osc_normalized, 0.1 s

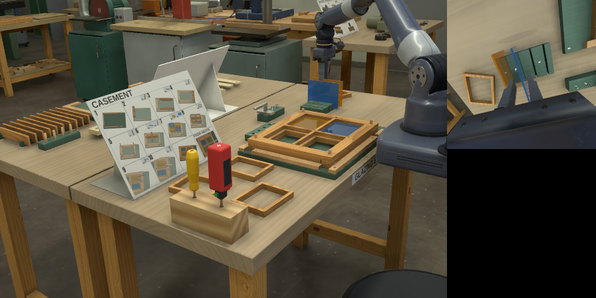R 566 -293 135, 0 0 -100, 0 100 0, 26. Base. Camera -342 1530 642, 58 -73 -38, -79 -61 -4

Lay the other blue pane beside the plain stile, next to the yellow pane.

[-0.002, 0.000, -0.042, 0.002, -0.006, 0.000, 0.52, 0.000, 0.000, 0.000]
